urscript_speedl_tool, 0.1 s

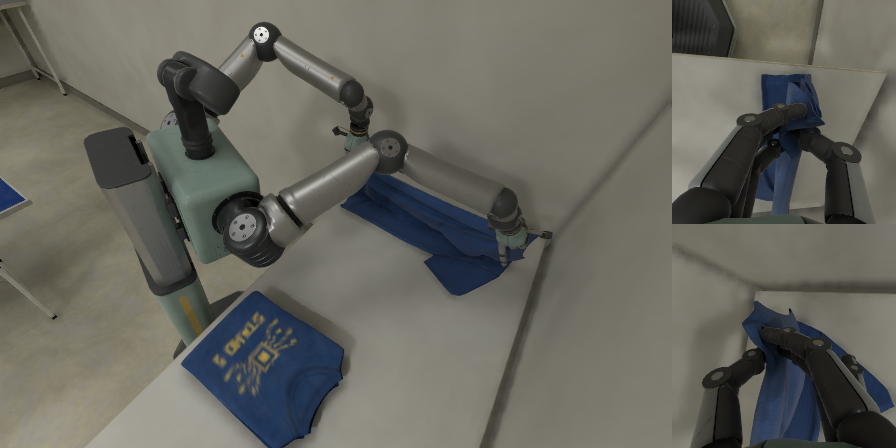R 596 735 645, 61 73 31, -23 53 -82, 2, tips 0 -22 144, 23 -14 139, 0 -2 145, -23 78 145. L 126 741 969, 6 99 9, 55 -11 83, 0, tips 0 14 142, 23 14 139, 0 -3 148, -23 9 142. Base. Camera 942, 5 74 67, 100 -7 0

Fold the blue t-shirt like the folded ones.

speedl(in_tool([-0.027, 0.085, 0.012, -0.19, -0.05, 0.02]), a=5) # right
rq_move(255) # right
set_thumb([0.000, 0.000, 0.000]) # right
set_index([0.000, 0.000, 0.000]) # right
set_middle([0.000, 0.000, 0.000]) # right
set_ring([0.000, 0.000, 0.000]) # right
speedl(in_tool([-0.001, -0.068, 0.053, -0.11, 0.00, 0.00]), a=5) # left
rq_move(255) # left
set_thumb([0.000, 0.000, 0.000]) # left
set_index([0.000, 0.000, 0.000]) # left
set_middle([0.000, 0.000, 0.000]) # left
set_ring([0.000, 0.000, 0.000]) # left
set_base([0.000, 0.000, 0.00])
